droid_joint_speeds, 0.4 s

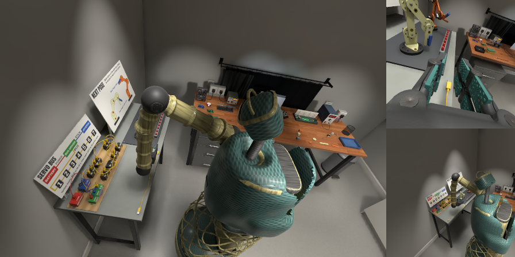R joints 128 -10 11 124 -69 -74 -2, 533 -306 108, -9 -94 -33, -100 10 0, 27. Torso joints 705. Base. Camera 400 503 1140, -10 -71 -70, -99 -1 15

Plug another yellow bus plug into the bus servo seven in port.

[-0.35, -0.01, -0.04, -0.09, -0.11, -0.06, 0.27, 0.76, 0.004, 0.000, 0.000, 0.000]
